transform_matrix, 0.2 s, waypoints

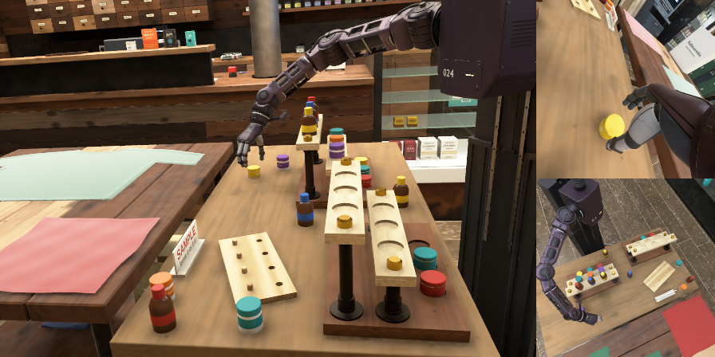R 453 -498 58, 0 0 -100, 92 39 0, 62, tips 13 2 105, 20 76 105, 6 77 106, -9 34 55, -18 33 50. Base. Camera 887 763 477, -33 -88 -34, -92 38 -7
matrix: -0.386 0.922 0.004 0.453 0.922 0.386 0.004 -0.498 0.002 0.005 -1.000 0.058; gripper: 0.062; thumb: 0.013 0.002 0.105; index: 0.020 0.076 0.105; middle: 0.006 0.077 0.106; ring: -0.009 0.034 0.055; little: -0.018 0.033 0.050
base: 0.000 0.000 0.000

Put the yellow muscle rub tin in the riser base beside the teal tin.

matrix: -0.386 0.922 0.000 0.452 0.922 0.386 0.002 -0.497 0.002 0.001 -1.000 0.054; gripper: 0.061; thumb: 0.013 0.004 0.105; index: 0.020 0.074 0.105; middle: 0.006 0.075 0.106
